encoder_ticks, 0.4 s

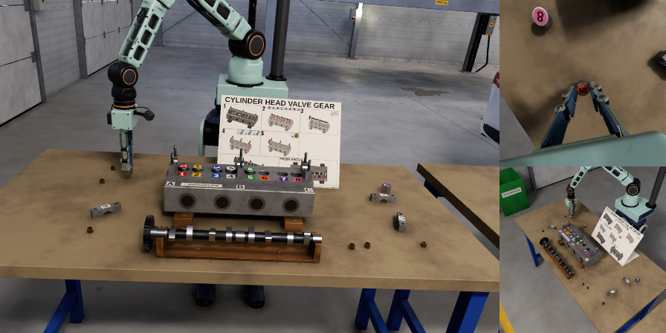R joints 50 51 4 97 -6 32 47, 382 -377 865, 0 0 -100, 100 0 0, 29. Torso joints 446. Base. Camera 1583 -66 1387, -92 7 -39, 4 100 7
2618,2624,2095,3155,1981,2414,2588,29,446,0,0,2048

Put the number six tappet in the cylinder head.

2526,2513,2090,3233,2001,2447,2664,0,446,0,0,2048
